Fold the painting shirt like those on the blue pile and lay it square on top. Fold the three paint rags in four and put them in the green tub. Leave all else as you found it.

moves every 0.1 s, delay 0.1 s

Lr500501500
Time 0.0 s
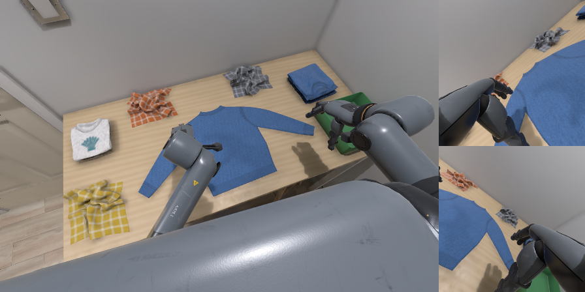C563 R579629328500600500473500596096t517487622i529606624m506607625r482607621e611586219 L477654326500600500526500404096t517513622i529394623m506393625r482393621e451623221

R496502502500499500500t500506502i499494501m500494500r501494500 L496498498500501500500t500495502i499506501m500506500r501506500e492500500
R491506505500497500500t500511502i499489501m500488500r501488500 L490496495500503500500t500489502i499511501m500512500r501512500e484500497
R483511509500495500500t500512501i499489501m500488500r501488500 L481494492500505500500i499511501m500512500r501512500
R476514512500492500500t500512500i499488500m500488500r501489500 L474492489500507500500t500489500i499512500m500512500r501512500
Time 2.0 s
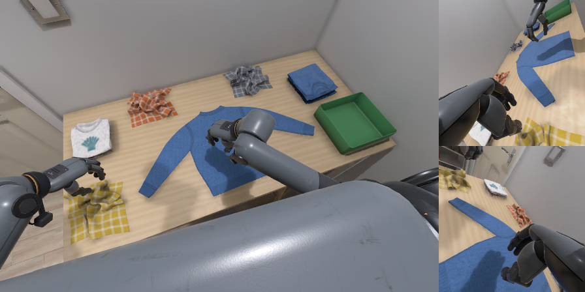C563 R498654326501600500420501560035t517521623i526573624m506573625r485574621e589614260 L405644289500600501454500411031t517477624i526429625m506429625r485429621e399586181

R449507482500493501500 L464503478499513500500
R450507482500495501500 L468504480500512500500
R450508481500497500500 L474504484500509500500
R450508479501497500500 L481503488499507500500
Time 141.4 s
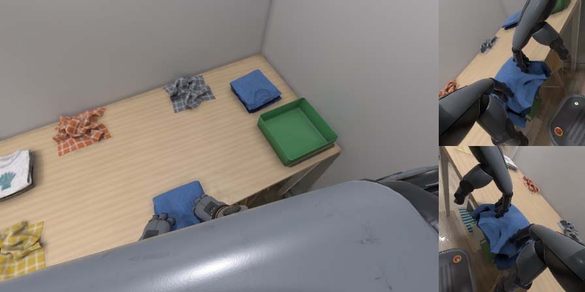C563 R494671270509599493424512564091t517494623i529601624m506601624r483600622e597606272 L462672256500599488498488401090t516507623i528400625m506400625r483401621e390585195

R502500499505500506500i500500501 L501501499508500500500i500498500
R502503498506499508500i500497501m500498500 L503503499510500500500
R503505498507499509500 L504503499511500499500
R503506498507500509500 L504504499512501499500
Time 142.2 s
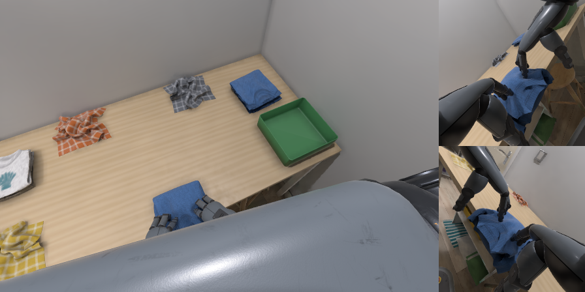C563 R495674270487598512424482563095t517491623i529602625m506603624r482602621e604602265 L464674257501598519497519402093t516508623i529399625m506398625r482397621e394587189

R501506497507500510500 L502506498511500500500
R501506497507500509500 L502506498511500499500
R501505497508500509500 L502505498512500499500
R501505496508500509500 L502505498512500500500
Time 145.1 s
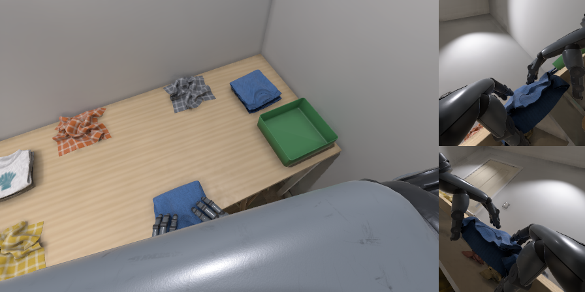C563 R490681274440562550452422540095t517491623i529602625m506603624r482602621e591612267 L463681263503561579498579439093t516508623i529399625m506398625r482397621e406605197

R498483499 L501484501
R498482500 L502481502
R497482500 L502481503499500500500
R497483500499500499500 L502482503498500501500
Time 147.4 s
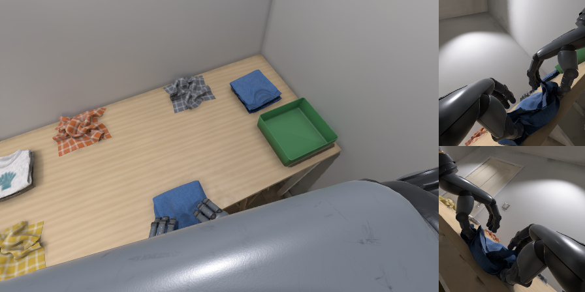C563 R489670273441564549450424541039t517519624i526574625m506574625r485576621e597607268 L464670263502564577498577436039t517481624i526424625m506426625r485424621e401598194

R502503498t500503499i500495499m500497499r501491499 L500503498i500503500r501507500
R501502498t500502500i500499500m500499500r500499500 L500502498t501490498i500506499m500504499r501507500
R501502499 L500502498t500498500i500501500m500501500r500502500
R502502499m500501500r500503500 L500503498t500501500i500499500m500499500r500497500
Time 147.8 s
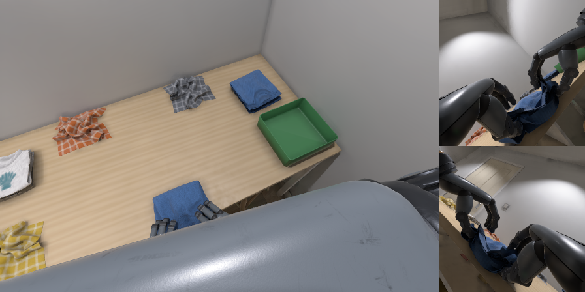C563 R489671272441565549450424541034t517521624i526571624m506572624r485571621e596608268 L464671262502564577498577436030t517476623i526429624m506429624r485431621e401599194

R502502499m500501500 L500503498
R502503499 L500502498t500502500m500499500
R501503499 L499502498
R501502498 L499503498
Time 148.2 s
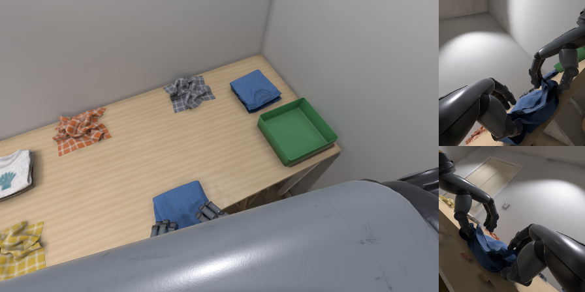C563 R490672272441565549450424541035t517521624i526572625m506573624r485573621e596608268 L464672261502564577498577436035t517479623i526427624m506427624r485427621e402599194

R502502498 L500503498
hold
hold
hold
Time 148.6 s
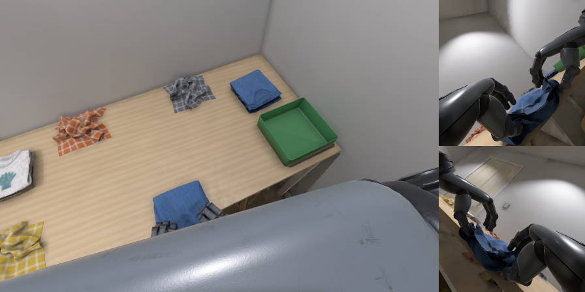C563 R491673271441565549450424541035t517521624i526572625m506573624r485573621e596608267 L464673260502564577498577436035t517479623i526427624m506427624r485427621e402599194

hold
R500501500t500504500i500497500m500497500r500497500 L500501499t500497500i500502500m500503500r500504499
Rt500507500i500495500m500495500r500495500 L500501498t500495500i500504500m500505500r501506499
R501502500i499495500 L500501498
Rt500506500i499495500m500495500r500495500 L499502499t500496500i500504500m500505500r500505500
R501502500t500506500i499495500m500495500r500495500 L500502499t500496500i500504500m500505500r500504500
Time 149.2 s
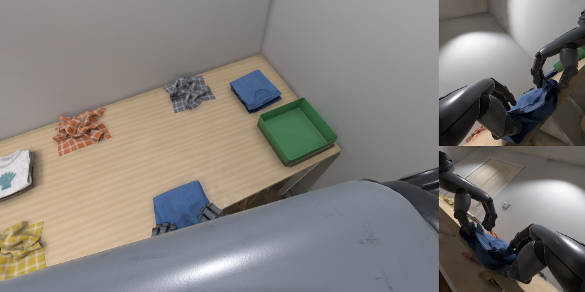C563 R491674271441565549450424541024t517527624i525568625m506568624r486568621e596608267 L464674260502564577498577436027t517475623i526431624m506432624r486432621e402600194

Ri499494500m500495500r500495500 L500502499i500504500m500505500r500504500
R501502500t500506500i499494500m500495500r500495500 L500501498t500496500i500504500m500505500r500504500
Rt500506500i499494500m500495500r500495500 L500501498t500496500i500504500m500505500r500504500
R501502500t500506500i499494500m500495500r500495500 L500502498t500496500i500504500m500505500r500504500
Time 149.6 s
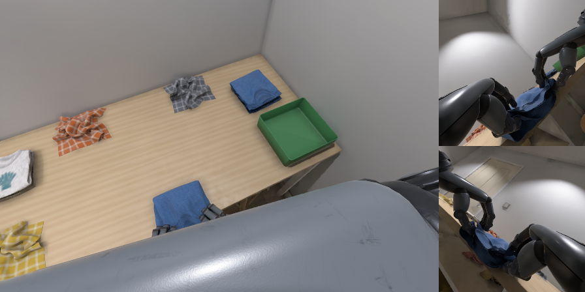C563 R491674271441565549450424541013t517533624i525561625m506562625r486562621e596608267 L464675259502564577498577436018t517471624i525435624m506438625r486437621e403600194

Rt500507500i499494500m500495500r500495500 L500502499t500496500i500504500m500505500r500504500
R501502500t500508499i499493499m500494499r500495500 L500502499t500496500i500504500m500505500r500504500
Rt500509499i499492499m500493499r500495500 Lt500495500i500505500m500505500r500504500
Rt500504498i499491498m500493499r500495500 L500501499t500495500i500505500m500506500r500504500
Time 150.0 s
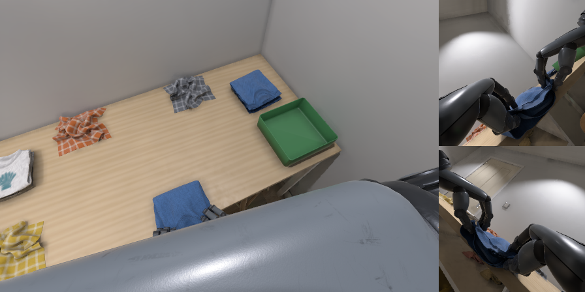C563 R492675271441565549450424541006t517535625i524557626m506559626r487556621e596608267 L464676259502564577498577436009t517467624i525440625m506443625r486442621e403600194

Rt500508498i500495499m500497499r501493500 Lt500494500i500505500m500506500r500504500
R500501500t501520494i499489496m500494497r501494500 Lt500493500i499506500m500507499r500504500
Rt503531489i499485493m500492495 Lt500497499i499507499m500507498r500505500
Rt504536485i498480491m500489494 Li499508499r500505500
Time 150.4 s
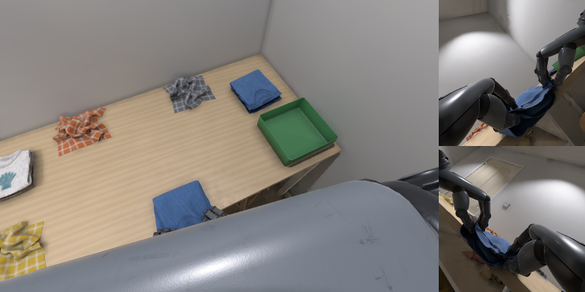C563 R492675271441565549450424541005t516536625i524555626m506558626r487549621e596609267 L464676258502564577498577436005t517466625i524443626m506447627r487447621e403600194

Li499509498m500503498r500505500
Lt501482495i499508497m500505497
Lt502471491i499512495m500508496
Lt504463485i499515492m500511494
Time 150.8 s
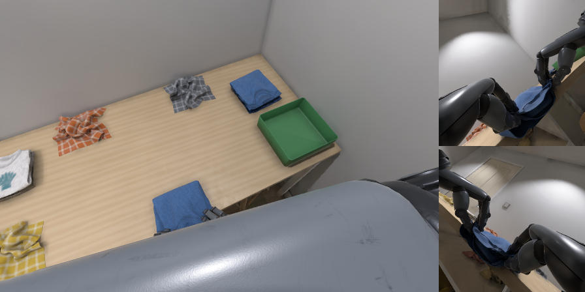C563 R492675271441565549450424541003t516538625i524556626m506559626r487548621e596609267 L464676259502564577498577436003t517467625i524448625m506448626r487452621e403600194

Lt504466486m500511494
hold
Lt504467486
hold
R500498500 L500498500
R500494500 L499494500
